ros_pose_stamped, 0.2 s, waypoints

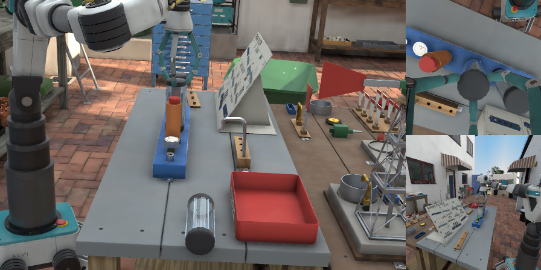R 395 -357 194, 0 0 -100, 54 84 0, 50, tips 0 -31 198, 27 16 199, -27 15 199. Base. Camera -129 -1680 574, 40 85 -36, 91 -40 6
pose: {position: {x: 0.3946, y: -0.3574, z: 0.1944}, orientation: {x: -0.279, y: -0.960, z: -0.001, w: 0.000}}
gripper: {position: 0.0500}
thumb: {thumb_x: 0.0000, thumb_y: -0.0315, thumb_z: 0.1981}
index: {index_x: 0.0273, index_y: 0.0161, index_z: 0.1987}
middle: {middle_x: -0.0269, middle_y: 0.0154, middle_z: 0.1987}
base: {forward: 0.0000, left: 0.0000, turn_left: 0.000}

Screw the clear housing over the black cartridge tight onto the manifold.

pose: {position: {x: 0.3949, y: -0.3574, z: 0.1943}, orientation: {x: -0.309, y: -0.951, z: -0.001, w: 0.000}}
gripper: {position: 0.0354}
thumb: {thumb_x: 0.0000, thumb_y: -0.0065, thumb_z: 0.1912}
index: {index_x: -0.0055, index_y: -0.0033, index_z: 0.1863}
middle: {middle_x: 0.0051, middle_y: -0.0045, middle_z: 0.1866}
base: {forward: 0.0000, left: 0.0001, turn_left: 0.000}
